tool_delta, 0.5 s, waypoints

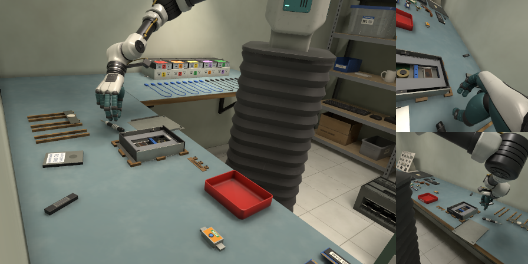R -241 346 882, 7 99 -15, -9 -14 -99, 32, tips 15 23 124, 24 70 125, 6 70 125, -10 40 66, -21 39 60. Base. Camera 1226, 4 40 92, 100 -9 0

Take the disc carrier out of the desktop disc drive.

R623563518487507438499t500500500i500499500m500500500r500500500l500500500 B500500500
